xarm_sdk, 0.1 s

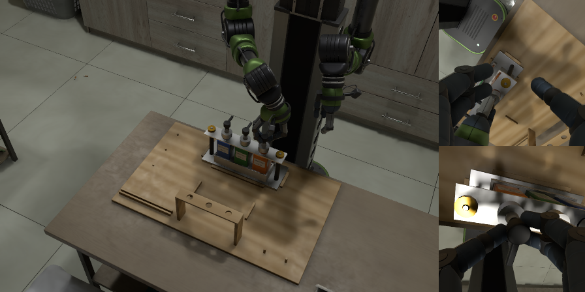R 420 75 198, 6 -14 -99, 33 -93 15, 11, tips 0 -11 141, 12 17 145, -12 17 145. L 396 231 324, -12 -8 -99, 84 52 -14, 40, tips 0 29 146, 12 -28 147, -12 -28 147. Base. Camera 1437 427 1298, -61 -31 -73, -47 88 1
right.set_servo_cartesian([420.3, 74.7, 198.2, 171.3, -0.8, 19.4])
right.set_gripper_position(75)
right.move_thumb(0.0, -11.3, 140.9)
right.move_index(11.5, 17.2, 145.3)
right.move_middle(-11.5, 16.8, 145.0)
left.set_servo_cartesian([395.8, 231.1, 323.8, -171.9, 0.2, 121.6])
left.set_gripper_position(269)
left.move_thumb(0.0, 29.1, 145.7)
left.move_index(11.5, -27.7, 147.1)
left.move_middle(-11.5, -28.0, 146.7)
base.move(0.0, 0.0, 0.0)

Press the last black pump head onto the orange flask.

right.set_servo_cartesian([419.6, 72.7, 192.1, 171.4, 0.0, 19.4])
right.set_gripper_position(0)
right.move_thumb(0.0, 17.7, 123.5)
right.move_index(11.5, -12.3, 131.8)
right.move_middle(-11.5, -12.5, 131.9)
left.set_servo_cartesian([397.3, 231.6, 323.5, -171.8, 0.2, 121.6])
left.set_gripper_position(271)
left.move_thumb(0.0, 29.5, 145.7)
left.move_index(11.5, -27.5, 147.1)
left.move_middle(-11.5, -27.6, 146.8)
base.move(0.1, 0.0, 0.0)
